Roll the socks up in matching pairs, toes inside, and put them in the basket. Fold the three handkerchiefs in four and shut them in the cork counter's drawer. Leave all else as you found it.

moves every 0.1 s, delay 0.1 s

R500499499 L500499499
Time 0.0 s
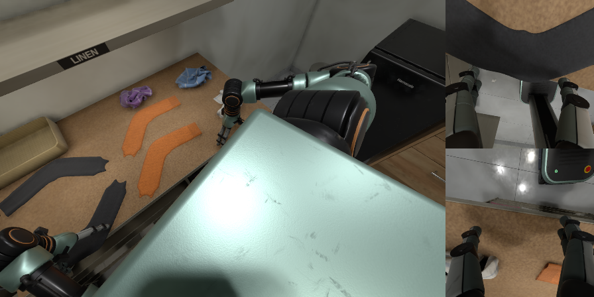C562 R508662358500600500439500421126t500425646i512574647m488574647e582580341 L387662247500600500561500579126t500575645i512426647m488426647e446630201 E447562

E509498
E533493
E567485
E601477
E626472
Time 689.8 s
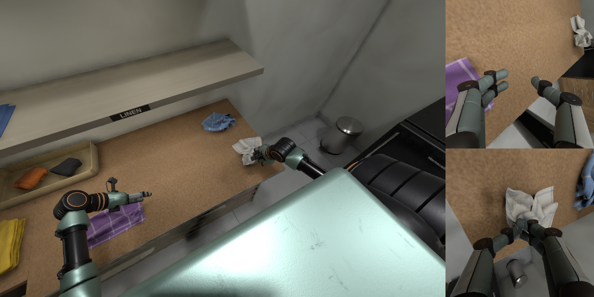C555 R542678363481588543466453581000t500493645i512502645m488504646e601612276 L416674313551577538584445498038t500528645i512473646m488473647e424630221 E472555

R503500499501495501500 L498500499505518504500
R503499499501495501500 L498500499505518504500
R503499500501495502500 L498499500506517504500
R503499500502495502500 L498499500506517504500
R503499500502496501500 L497499500505518504500
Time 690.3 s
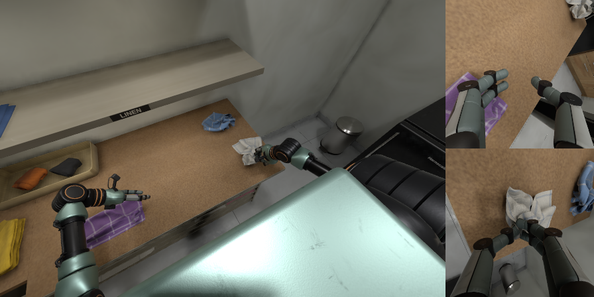C555 R544678363475587543460450577000t500493645i512502645m488504646e606608277 L414675313556577529582453467038t500528645i512473646m488473647e421628227 E472555

R502499499501496501500 L497500499505518504500
R502499500501495501500 L497500499505517504500
R503499500502495501500 L498500499505517504500
R503499499502495501500 L498500500505517504500
R503499499501495502500 L498499500505517505500
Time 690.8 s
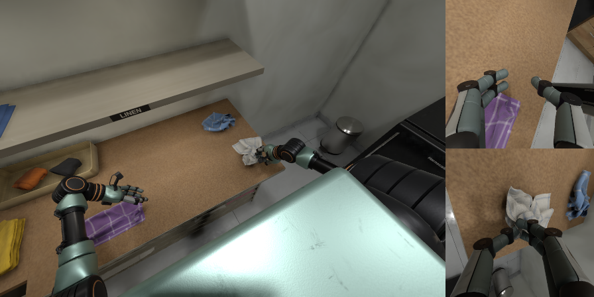C555 R545678364470585544454447571000t500493645i512502645m488504646e610603278 L413675313558580517568464436038t500528645i512473646m488473647e419625235 E472555

R502499500501495502500 L498499499505517504500
R502499500501496501500 L498499499505518504500
R502499499502496501500 L497500499505518504500
R502499499502495501500 L497500500505517504500
R503500499501495501500 L498500500505517504500
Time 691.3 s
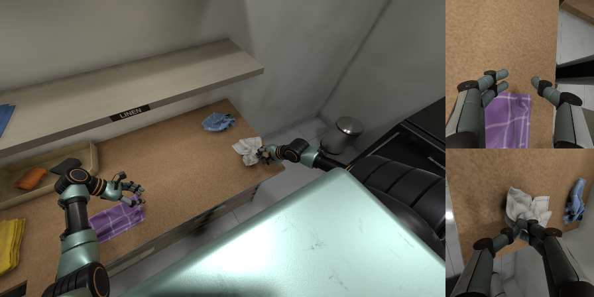C555 R546678364464583543450444567000t500493645i512502645m488504646e612601280 L412675313556583507549474417038t500528645i512473646m488473647e419623240 E472555

R502499500501495501500 L499499499505517504500
R502499500501495502500 L498499499505517504500
R502499499502495502500 L498500499505517504500
R503499499502495501500 L498500500505518504500
R503499500501496501500 L498500499505518504500
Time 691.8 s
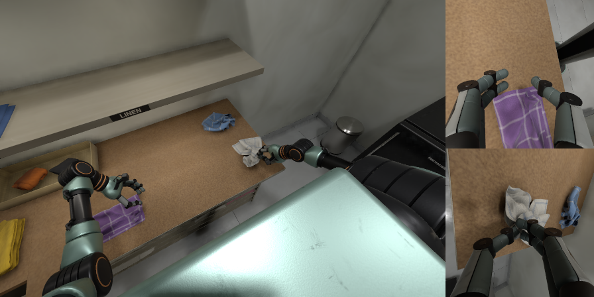C555 R547678364458581541446442561000t500493645i512501645m488504646e613598281 L411676313551586498522485404038t500528645i512473646m488473647e420621245 E472555

R502499500501496501500 L497499499505517504500
R502499499502495501500 L498499499505517504500
R502499499502495501500 L498499499506517504500
R503499499501495502500 L498500499506517504500
R502499500501495502500 L498500499505517504500
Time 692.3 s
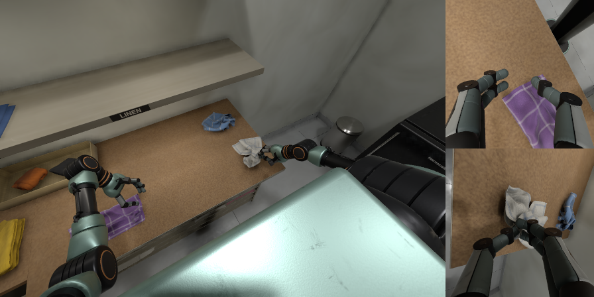C555 R548678365454579539442439555000t500493645i512501645m488504646e615596282 L410676313543590491491495401038t500528645i512473646m488473647e422621248 E472555

R502499500501495501500 L498499499505517505500
R502499500502496501500 L498499499505517504500
R502498499502496501500 L498500499505517504500
R502498499501495501500 L498500499505517504500
R502499499501495501500 L499500499505517504500
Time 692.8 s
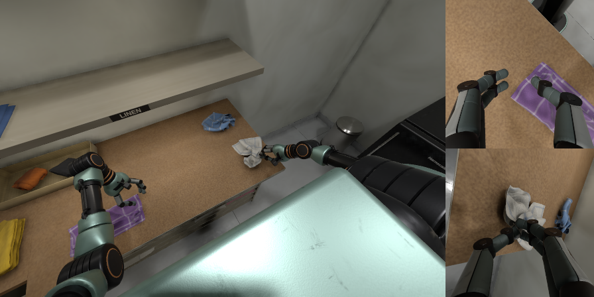C555 R550678365448577537439436548000t500493645i512501645m488504646e615594283 L408676313531594488457502410038t500528645i512473646m488473647e426621249 E472555

R502499500502495501500 L499500498505517504500
R502499500502496502500 L498500498505517504500
R503499500501496502500 L498500498505517504500
R502499499501495501500 L498500499505517504500
R502499500502495501500 L498500499505518504500
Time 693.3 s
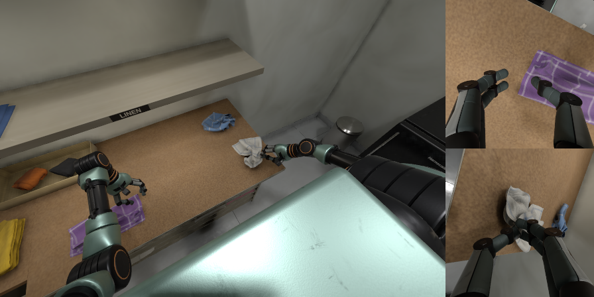C555 R551679365443575534437434541000t500493645i512501645m488504646e615594284 L407677313520597489432506427038t500528645i512473646m488473647e431623248 E472555

R502499500502495501500 L498500499505518504500
R502498500501495501500 L498499498505517504500
R502498499501495501500 L498500498505517504500
R502499499502495501500 L498500498505517504500
R503499499502496501500 L498500499506517504500
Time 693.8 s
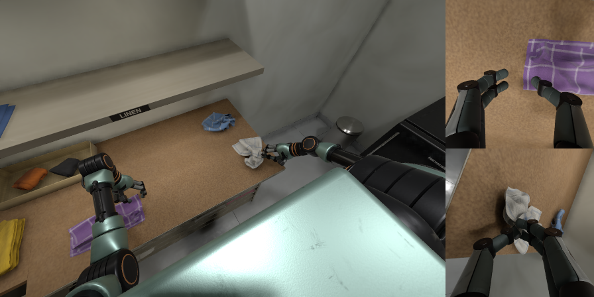C555 R552678366439573530435432535000t500493645i512501645m488504646e614595285 L406677313511599492413506451038t500528645i512473646m488473647e434624246 E472555

R502499500501496502500 L498500498505517504500
R502499500501495502500 L498500498505517504500
R501499500502495501500 L498500498505516504500
R501498499 L498500499503511502500
L499499499501504501500
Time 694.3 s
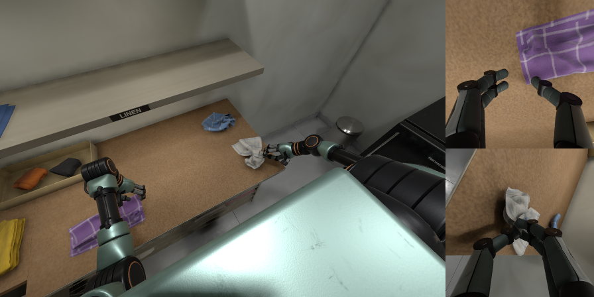C555 R553679366435571527434429527000t500493645i512501645m488504646e613596286 L405678313502600500402502482038t500528645i512473646m488473647e439627242 E472555

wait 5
R500499498
hold
hold
hold
R499499499
R498499499 B500500499
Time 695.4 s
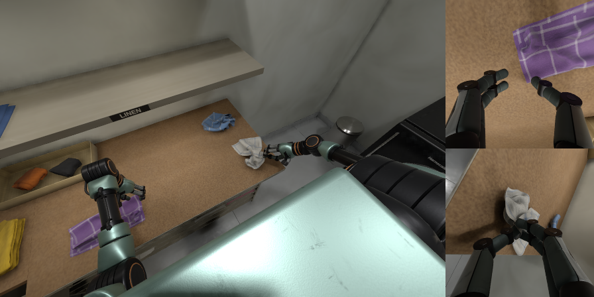C555 R553679366435571527434429527000t500493645i512501645m488504646e614595286 L405677313502600500401502483038t500528645i512473646m488473647e439626242 E472555

R496498499500499500500 B500500497
R495498499 B501499496
R494499499500499500500 B501499495
R493499500500499501500 B501499494
R492499500500498500500 B501499492
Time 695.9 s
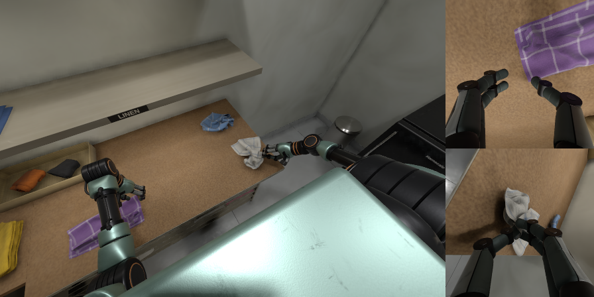C555 R551679366434571526434429526000t500493645i512501645m488504646e612598285 L405677313502600500401502483038t500528645i512473646m488473647e439626242 E472555

R490498499500498500500 B502499491
R488498499500498500500 B502498490
R488499500500497500500 B502498489
R487499500501497500500 B502498487
R485499500501497500500 B503498486
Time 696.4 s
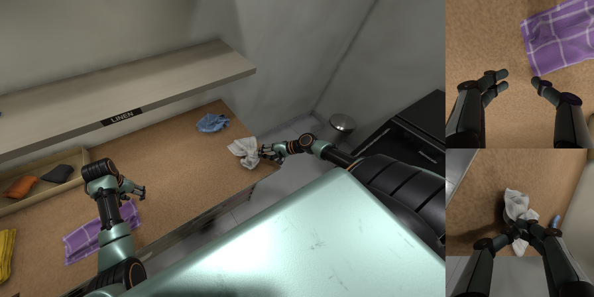C555 R546679367433571524433429524000t500493645i512501645m488504646e610601286 L405677313502600500401502483038t500528645i512473646m488473647e439626242 E472555

R484498499500497500500 B503498485
R482498499500497500500 B503498484
R482499499500497500500 B503497483
R481499499500496500500 B503497482
R481499499500496500500 B503497481
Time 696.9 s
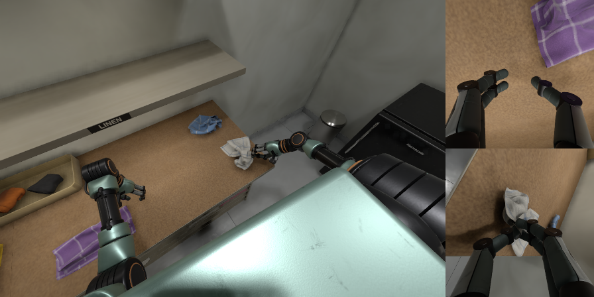C555 R537679367432571520432429520000t500493645i512501645m488504646e603608286 L405677313502600500401502483038t500528645i512473646m488473647e439626243 E472555

R479499498500496500500 B503497480
R478498497500496500500 B504497480
R477498498500495500500 B504497479
R477499498501495500500 B504497478
R476499497501495500500 B504496477
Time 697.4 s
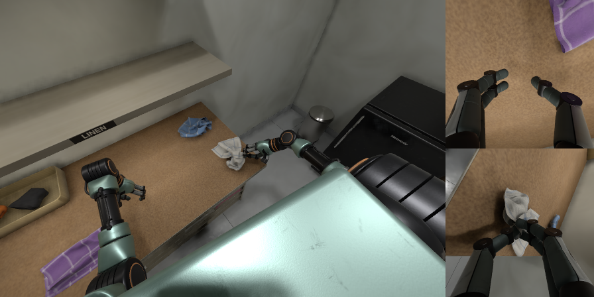C555 R526678366431571515431429515000t500493645i512501645m488504646e596614287 L405677313502600500401502483038t500528645i512473646m488473647e439627242 E472555

R476499496500495500500 B504496477
R475499496500495500500 L500499498 B504496476
R475499496500495500500 B504496476
R474498495500495500500 B505496475
R473498494500495500500 B505496474
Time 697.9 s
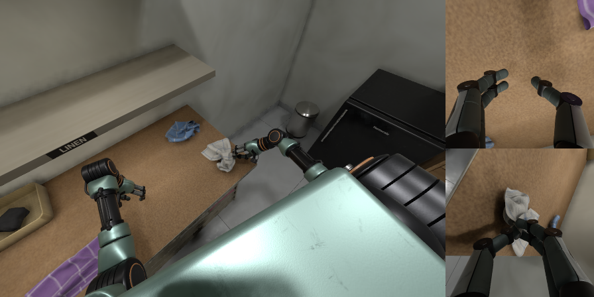C555 R514679365430571509430429509000t500493645i512501645m488504646e585621288 L405677313502600500401502483038t500528645i512473646m488473647e439627242 E472555

R473499494500495500500 B505497474
R474499493500495500500 B504496475
R474498492500495500500 B504496475
R474498492501495500500 B504496474
R474499492500495500500 B505496474
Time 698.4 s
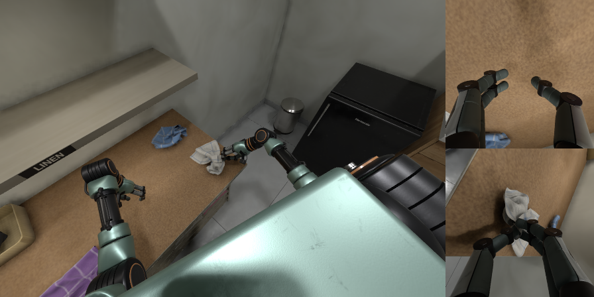C555 R498678362429571502429429502000t500493645i512501645m488504646e572626288 L405677313502600500401502483038t500528645i512473646m488473647e440627243 E472555

R474499492500495500500 B505496474
R475499491500494500500 B505496475
R475499491500494500500 B504496475
R475499490500495500500 B504496475
R476499489500495500500 B504496475
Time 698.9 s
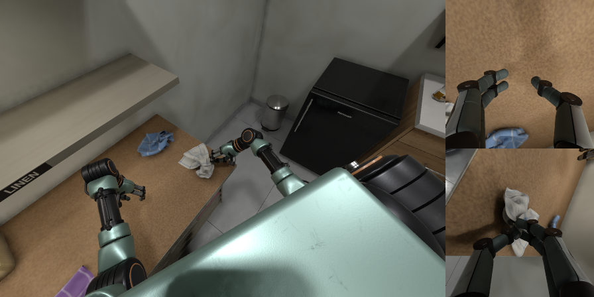C555 R485679357429571495430429495000t500493645i512501645m488504646e559629288 L405678313502600500401502483038t500528645i512473646m488473647e440627242 E472555

R477499489500495500500 B505496475
R477499490501495500500 B504497476
R477498490501495500500 B504497477
R479499488500496500500 B504497478
R480499488500496500500 B504496478
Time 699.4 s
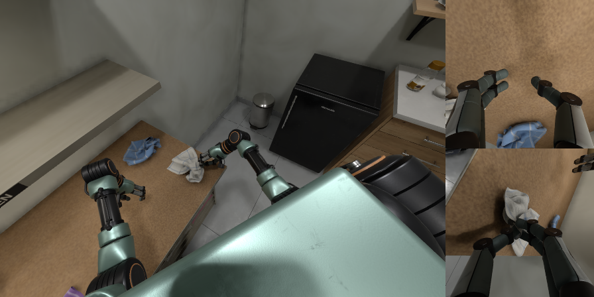C555 R474679353430571489430429489000t500493645i512501645m488504646e550630287 L405678313502600500401502483038t500528645i512473646m488473647e439627241 E472555

R481499490500496500500 B504496479
R481498490500495500500 B504497480
R483499489500496500500 B504497480
R483499489500496500500 B503497481
R484499489500496500500 B503497482
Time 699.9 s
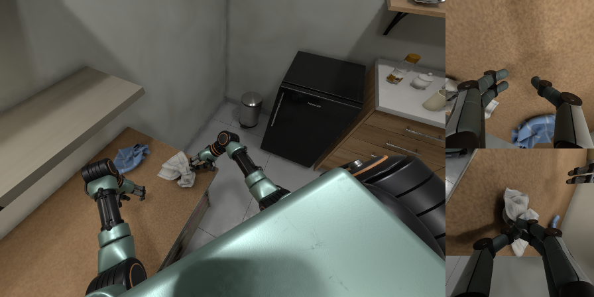C555 R463679347431571484431429484000t500493645i512501645m488504646e540630286 L405678313502600500401502483038t500528645i512473646m488473647e440627242 E472555

R485498490500496500500 B503498483
R486499491500497500500 B503498484
R487499492500497500500 B502498485
R488499492 B502498486
R489498491501498500500 B502498487
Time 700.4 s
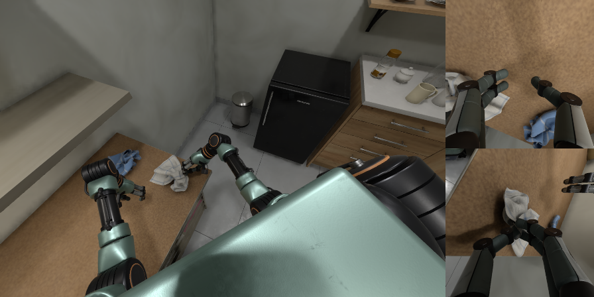C555 R455679342433571479432429480000t500493645i512501645m488504646e533629285 L405678313502600500401502483038t500528645i512473646m488473647e440627242 E472555

R491499492501497500500 B502498489
R492499493 B502498490
R493499494500498501500 B502499491
R494499495 B502499492
R495499496500499500500 B501499494
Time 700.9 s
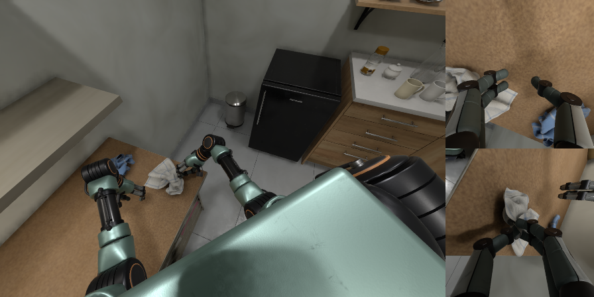C555 R450679339433571477433429477000t500493645i512501645m488504646e529628284 L405678313502600500401502483038t500528645i512473646m488473647e439627242 E472555

R496499496500499500500 B501499495
R498499496500499500500 B501499496
R499499497
hold
hold
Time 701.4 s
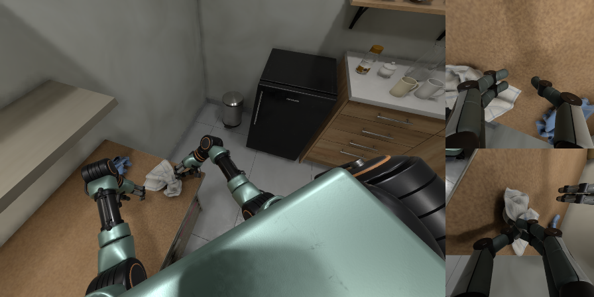C555 R449678338433571476434429476000t500493645i512501645m488504646e528628283 L405677313502600500401502483038t500528645i512473646m488473647e439627242 E472555

E502499
E517497
E544492
E575487
E594483
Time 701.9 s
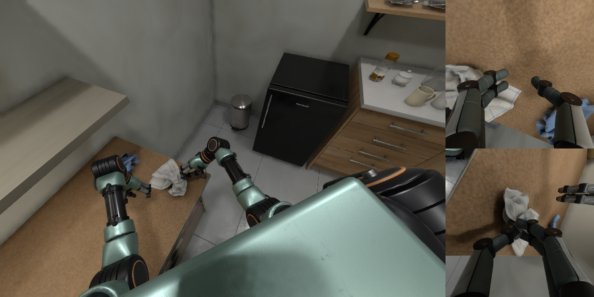C554 R464679344431571486431429486000t500493645i512501645m488504646e534629278 L417678325502600500400502497038t500528645i512473646m488473647e441627250 E480554

E592483
E570487
hold
hold
hold
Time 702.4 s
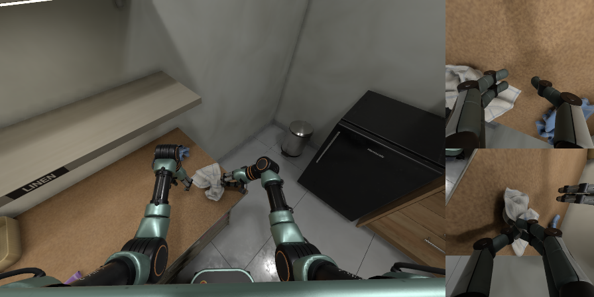C550 R502680348430571510430429509000t500493645i512501645m488504646e547630263 L451679346502600499405502530038t500528645i512473646m488473647e449628267 E499550

hold
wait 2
L501500500
L505502504500502500500
L508505508500504500500
L511507511500505500500
